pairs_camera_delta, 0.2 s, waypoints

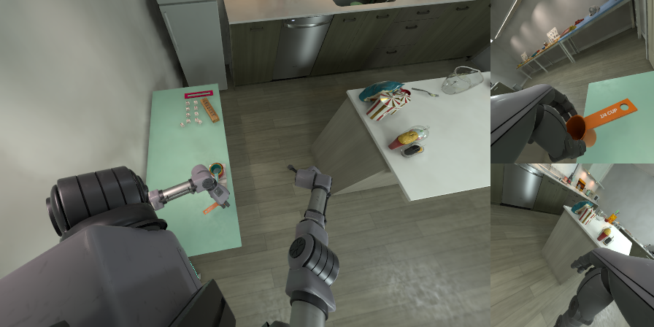R 316 74 867, 0 40 92, 81 -54 24, 96, tips 15 -12 123, 26 105 124, 5 106 125, -16 106 122, -40 102 103. L -131 201 873, 0 40 92, -73 -62 27, 41, tips 15 -17 124, 23 -73 125, 5 -72 125, -12 -42 56, -28 -40 52. Base. Camera 1030, 0 -40 -92

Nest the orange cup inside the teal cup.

R: position x=+0 y=+0 z=+0 | L: position x=-9 y=-44 z=-3 rotation rx=+0.0 ry=-3.8 rz=-8.7 grip=-14 thumb thumb_x=+2 thumb_y=-20 thumb_z=-3 index index_x=-1 index_y=+10 index_z=-2 middle middle_x=+0 middle_y=+9 middle_z=-3 ring ring_x=+0 ring_y=+1 ring_z=+0 little little_x=+0 little_y=+0 little_z=+0 | base forward=+0 left=+0 turn_left=+0.0
